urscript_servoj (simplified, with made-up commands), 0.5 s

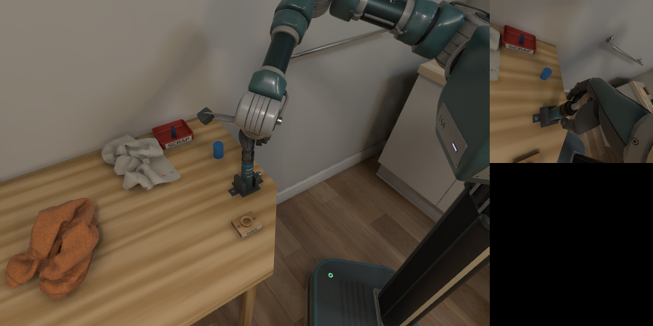R joints 104 12 -120 97 -89 98 -15, 493 -47 932, 0 0 -100, 9 -100 -1, 39, tips 15 19 124, 24 73 125, 6 74 125, -10 40 66, -21 39 60. Torso joints 704. Base. Camera 435 525 1469, 8 -70 -71, -99 -15 4
servoj([1.8103, 0.2108, -2.0929, 1.6920, -1.5464, 1.7045, -0.2631])
rq_move(150)
set_thumb([0.015, 0.019, 0.124])
set_index([0.024, 0.073, 0.125])
set_middle([0.006, 0.074, 0.125])
set_ring([-0.010, 0.040, 0.066])
set_little([-0.021, 0.039, 0.060])
set_torso([0.704])
set_base([0.000, 0.000, 0.0000])

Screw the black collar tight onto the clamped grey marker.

servoj([1.9114, 0.4314, -2.2025, 2.0944, -2.1446, 1.3133, -0.9617])
set_base([0.000, 0.000, -0.0003])
